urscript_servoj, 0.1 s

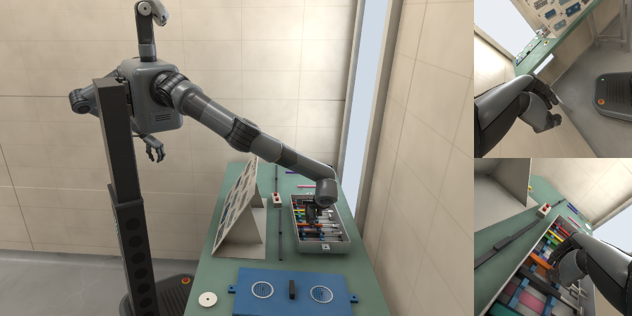R joints 33 65 -58 52 133 -56 -96, 495 -482 50, -2 0 -100, 47 88 -1, 7, tips 17 35 123, 25 59 124, 6 59 124, -14 43 56. L joints -66 23 19 126 80 -57 -85, 113 377 65, 0 0 -100, -71 71 0, 19, tips 17 -29 123, 25 -65 124, 6 -64 124, -13 -40 67. Torso joints 865. Base. Camera -252 -1322 810, 42 81 -40, 89 -46 -1
servoj([0.5755, 1.1313, -1.0183, 0.9147, 2.3208, -0.9777, -1.6781]) # right
rq_move(237) # right
set_thumb([0.017, 0.035, 0.123]) # right
set_index([0.025, 0.059, 0.124]) # right
set_middle([0.006, 0.059, 0.124]) # right
set_ring([-0.014, 0.043, 0.056]) # right
servoj([-1.1557, 0.4044, 0.3241, 2.1949, 1.4045, -1.0027, -1.4831]) # left
rq_move(205) # left
set_thumb([0.017, -0.029, 0.123]) # left
set_index([0.025, -0.065, 0.124]) # left
set_middle([0.006, -0.064, 0.124]) # left
set_ring([-0.013, -0.040, 0.067]) # left
set_torso([0.865])
set_base([0.000, 0.000, 0.0000])

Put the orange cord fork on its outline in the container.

servoj([0.5756, 1.0917, -1.0083, 0.8597, 2.3100, -0.9852, -1.7016]) # right
rq_move(255) # right
set_thumb([0.019, 0.052, 0.117]) # right
set_index([0.024, 0.051, 0.122]) # right
set_middle([0.006, 0.052, 0.121]) # right
set_ring([-0.013, 0.043, 0.056]) # right
servoj([-1.1560, 0.4042, 0.3247, 2.1939, 1.4061, -1.0029, -1.4850]) # left
rq_move(204) # left
set_ring([-0.013, -0.040, 0.066]) # left
set_base([0.000, 0.000, -0.0002])
